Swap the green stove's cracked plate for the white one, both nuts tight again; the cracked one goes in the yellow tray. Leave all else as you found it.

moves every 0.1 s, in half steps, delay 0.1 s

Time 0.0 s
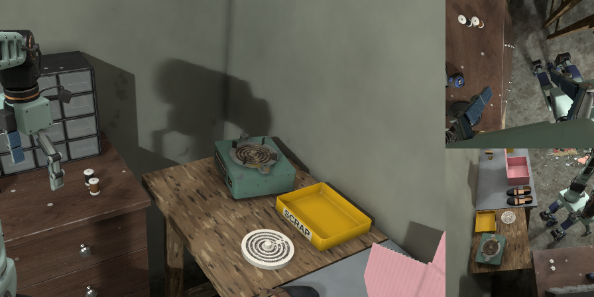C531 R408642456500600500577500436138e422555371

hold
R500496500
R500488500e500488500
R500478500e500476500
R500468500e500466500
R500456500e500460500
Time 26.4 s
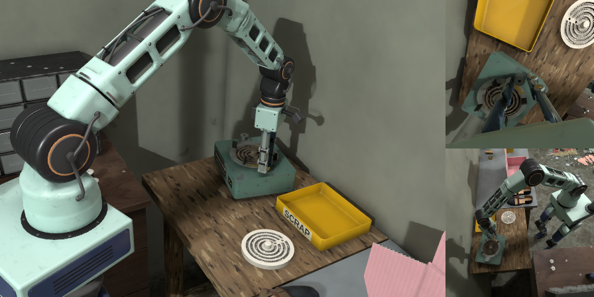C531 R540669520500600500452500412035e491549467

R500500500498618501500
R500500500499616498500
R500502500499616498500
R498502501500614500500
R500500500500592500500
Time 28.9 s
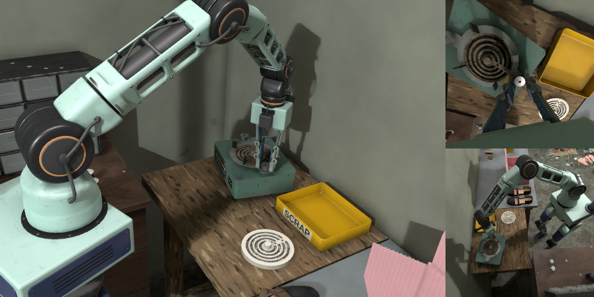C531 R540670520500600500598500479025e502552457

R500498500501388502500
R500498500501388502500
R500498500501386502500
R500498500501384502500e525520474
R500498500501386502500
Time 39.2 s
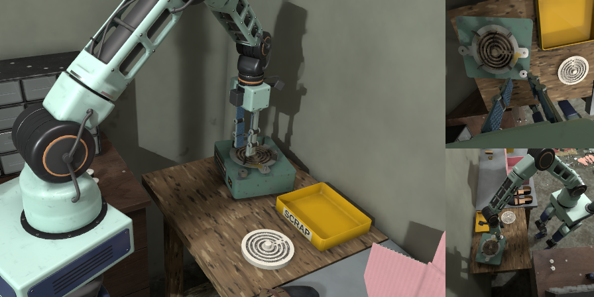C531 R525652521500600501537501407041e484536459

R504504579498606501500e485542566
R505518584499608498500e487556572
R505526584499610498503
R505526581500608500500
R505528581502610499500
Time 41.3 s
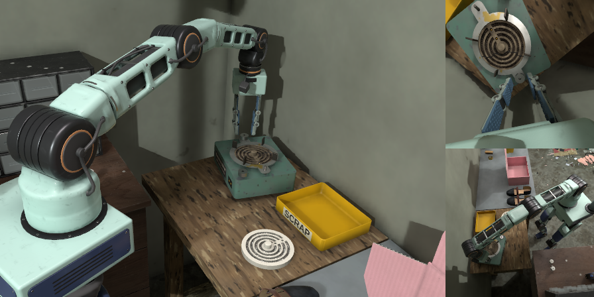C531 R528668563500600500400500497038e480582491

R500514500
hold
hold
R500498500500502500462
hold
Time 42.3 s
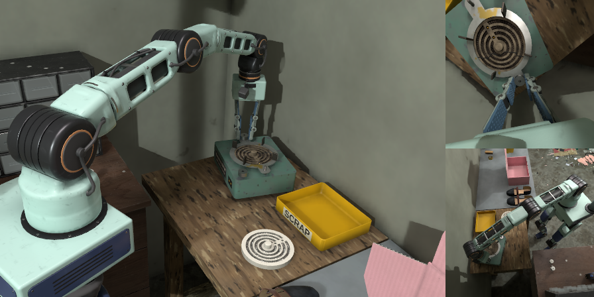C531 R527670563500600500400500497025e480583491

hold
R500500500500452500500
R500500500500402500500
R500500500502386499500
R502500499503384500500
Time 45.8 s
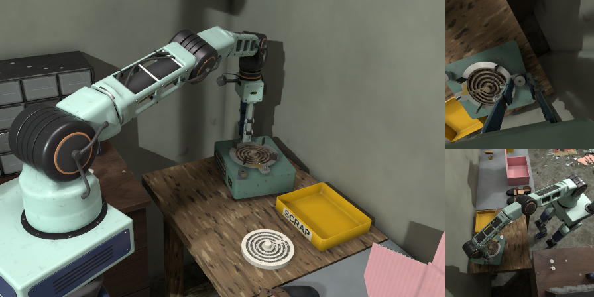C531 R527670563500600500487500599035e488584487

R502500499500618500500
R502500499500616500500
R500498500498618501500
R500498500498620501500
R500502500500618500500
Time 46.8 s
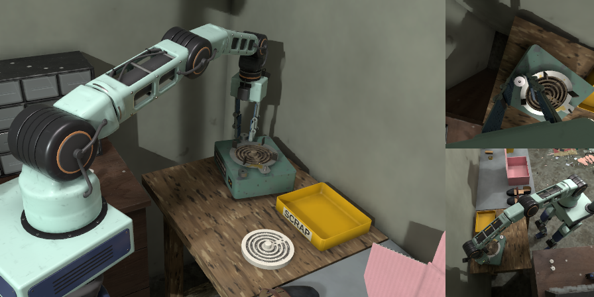C531 R528670563500600500586500449035e484582489

R502500499500620500500
R500500500498618501500
R500500500498618501500
R500500500499616498500
R500500500499616498500
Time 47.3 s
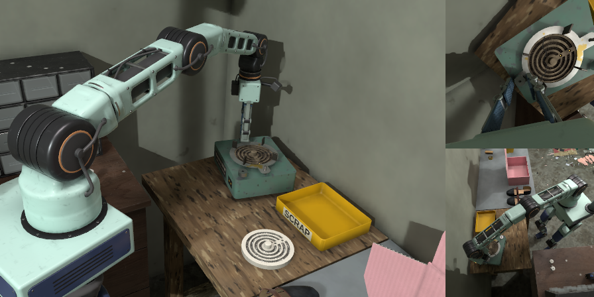C531 R527670563500600500490500400035e482582490

R500500500500618500500
R502502499500620500500
R502500499500614500500
R500498500500590500500
R500500500500568500485
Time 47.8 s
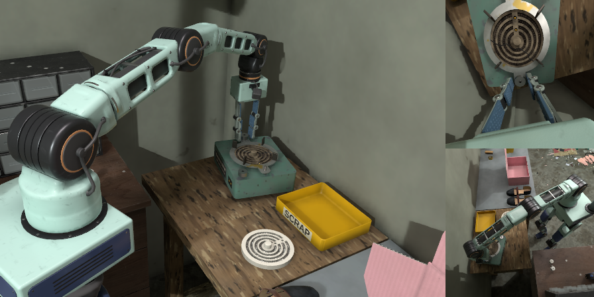C531 R528670563500600500407500463035e480581491

R500500500500540500500
R500500500500508500500
R501500502500456500500
R501500502500410500500
R501500502500390500493
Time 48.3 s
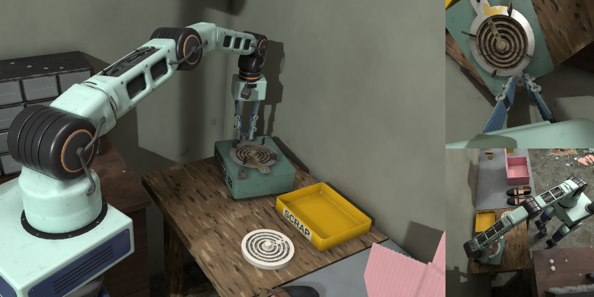C531 R527670563500600500404500472025e480582491

R501500502500386500504
R500500500502382499500
R500500500503384500500
R500498500501382502500
R500498500500386500500
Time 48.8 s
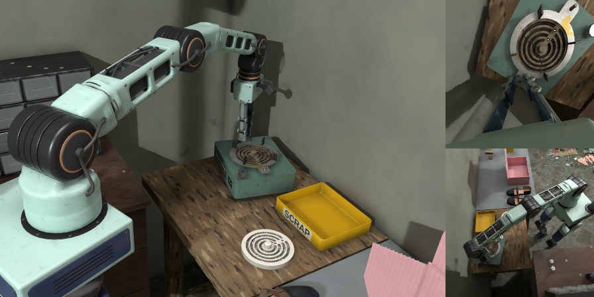C531 R528670563500600500481500402025e482582490

R500498500500386500500e514504492
R500498500500384500500
R500498500501386502500
R500498500501384502500
R500498500501384502500
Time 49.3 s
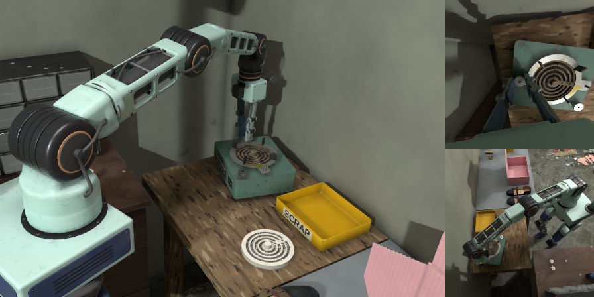C531 R528670563500600500570500429025e484582489

R500498500501384502500
R500498500501386502500
R500498500503386500500
R500498500503386500500
R500498500500384500500
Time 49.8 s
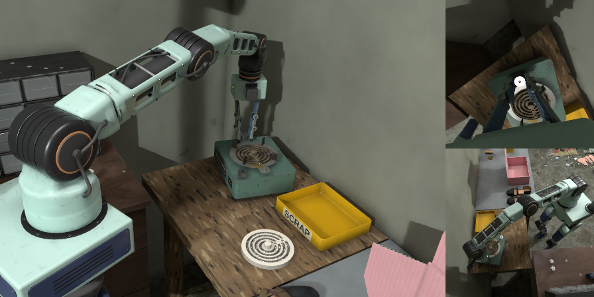C531 R527670563500600500592500539025e487582487

R500498500500384500500
R500498500500386500500
R500498500500386500500
R500498500503384500500
R501498502503382500500
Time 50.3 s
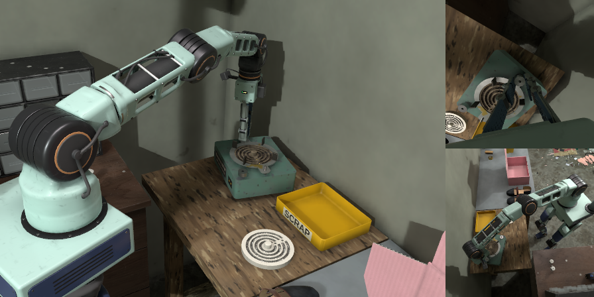C531 R527670563500600499519501598025e488584487

R501498502500390500500
R501498502500434500500
R501498502502476499500
hold
hold
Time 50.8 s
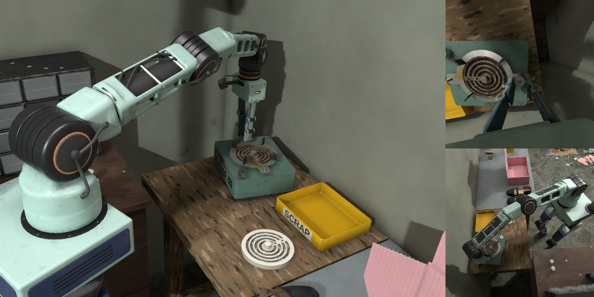C531 R527670563500600499447500585025e489584486

R501498502500508500510
R501498502500524500500
R500498500500562500500
R497502500500598500500
R498502501500614500500
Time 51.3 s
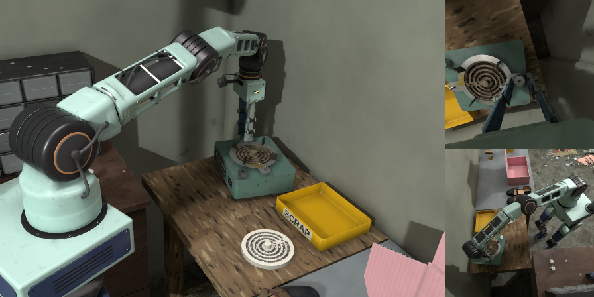C531 R528669563500600500477500597035e488583486

R500502500500620500500
R502500499500618500500
R500500497498618501500
R500500500498618501500
R498500501500618500500
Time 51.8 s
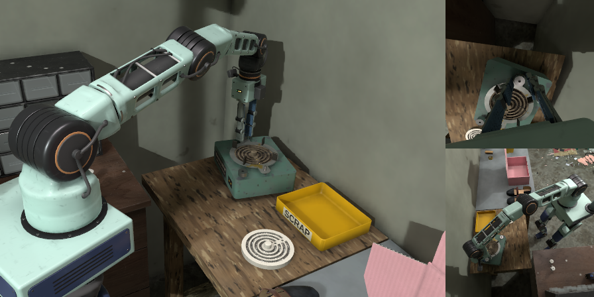C531 R528670563500600500577500564035e486583488

R500500500500618500500
R502498499498620501500
R500500500498620501500
R497502500500618500500
R499500498500616500500
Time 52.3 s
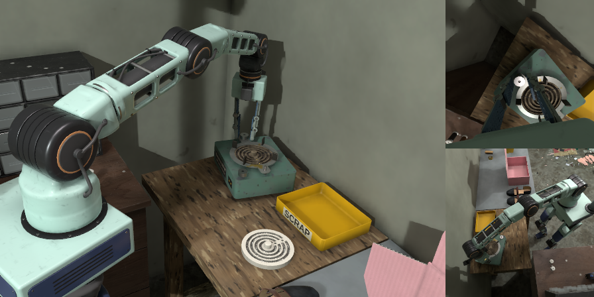C531 R528670563500600500595500468035e485582489

R502500499498618501500e498506501
R501500502498618501500
R501500502499618498500
R499500498499616498500
R500500500500618500500
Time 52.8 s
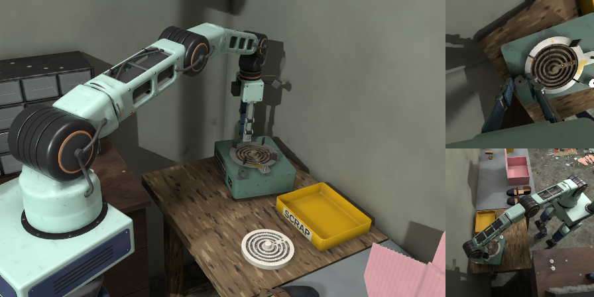C531 R528670563500600500513500401035e483582489

R502500499500620500500
R500500500500618500500
R498500501500618500500
R500500500500614500500
R502500499500592500500
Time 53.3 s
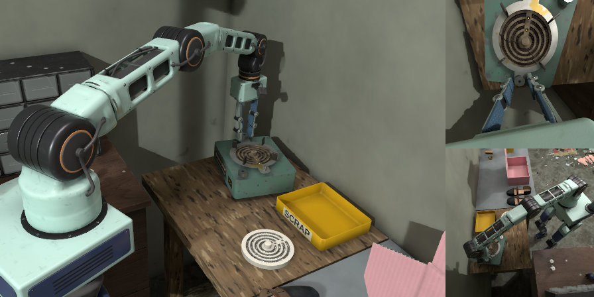C531 R527670563500600500411500455035e480581491

R501500502500564500485
R500500500500538500500
R498500501500508500500
R500500500500458500500
R500500500500410500500
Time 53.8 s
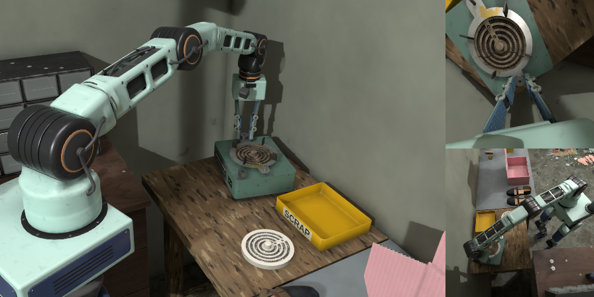C531 R527670563500600500400500490026e480581491

R500500500500388500493
R500500500500382500504
R500500500500382500500
R500500500501382502500
R500500500501386502500
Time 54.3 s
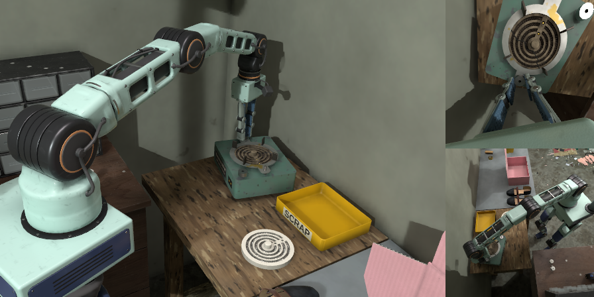C531 R527670563500600500460500408025e482582490

R500500500502386499500
R500500500502386499500
R500500500501386502500
R500500500501384502500
R500498500501386502500
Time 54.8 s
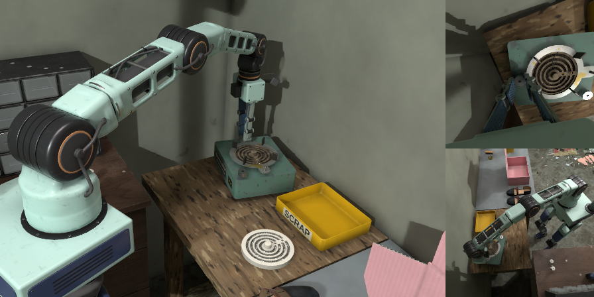C531 R527670563500600500553500415025e483581489

R500498500500384500500
R500498500500382500500
R500498500501386502500
R500498500501384502500
R500498500500384500500
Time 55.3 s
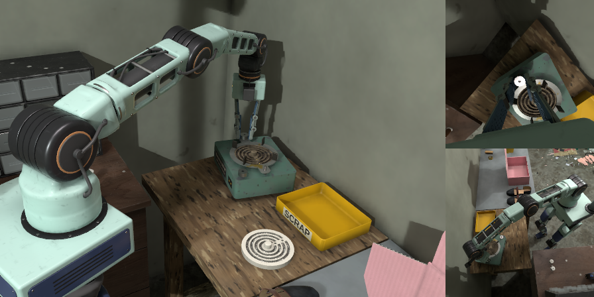C531 R527670563500600500598500518025e486582488

R500498500502382499500
R500498500503386500500
R500498500501386502500
R500498500500386500500
R500498500502384499500
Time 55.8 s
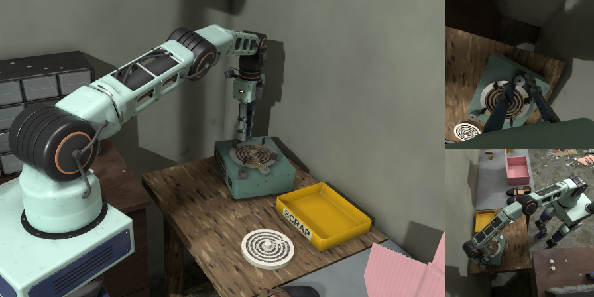C531 R528670563500600500539500592025e487583487

R500498500502384499500
R500498500500392500500
R500498500500432500500
R500498500500476500500
hold
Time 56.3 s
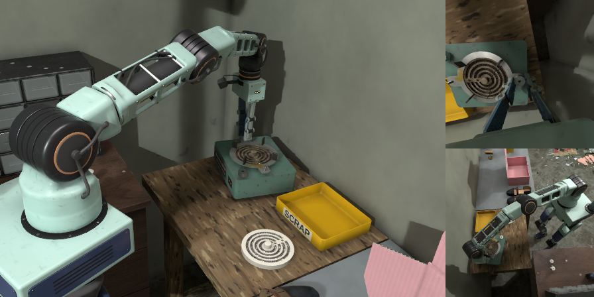C531 R528670563500600500449500586025e488583486

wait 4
R498498501
hold
hold
R500498500501508502510
R500498500501522502500
R500498500500560500500
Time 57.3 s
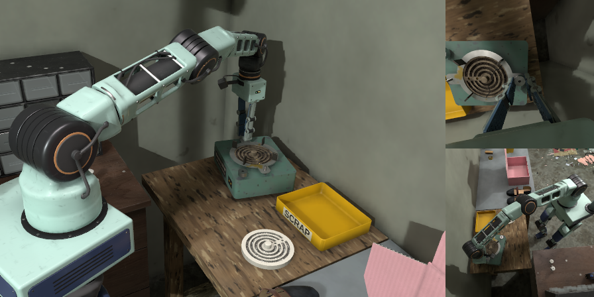C531 R528669563500600500451500587030e488583486

R499500498499598498500e501496502
R499500498499614498500
R500500500500616500500
R500500500500618500500
R500500500498618501500
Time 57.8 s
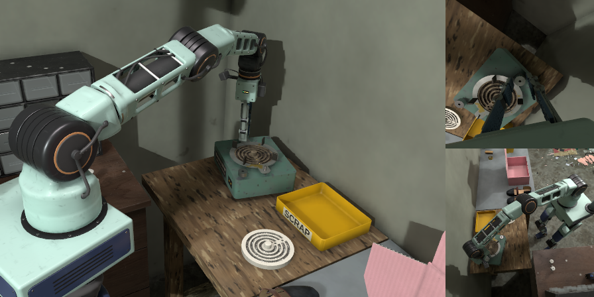C531 R527669563500600500542500591035e487582487

R500500500498620501500
R500502500500618500500
R500500500500618500500
R500498500500618500500
R500500500500618500500
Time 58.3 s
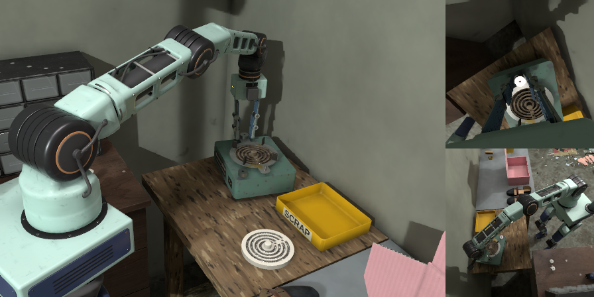C531 R527669563500600500600500502035e485581488

R500500500498620501500
R500500500498618501500
R500502500500618500500
R499500498500618500500
R500500500500616500500
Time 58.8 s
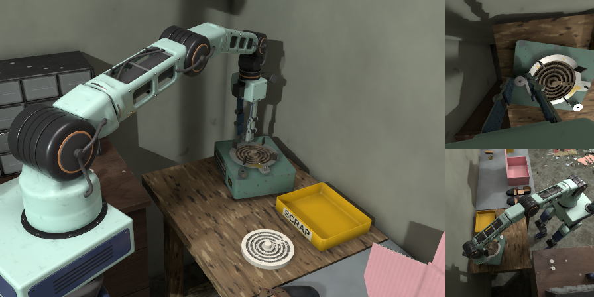C531 R527669563500600500545500411035e483581489

R501500502500618500500
R500500500500618500500
R500498500498620501500
R500500500498620501500
R500502500500618500500
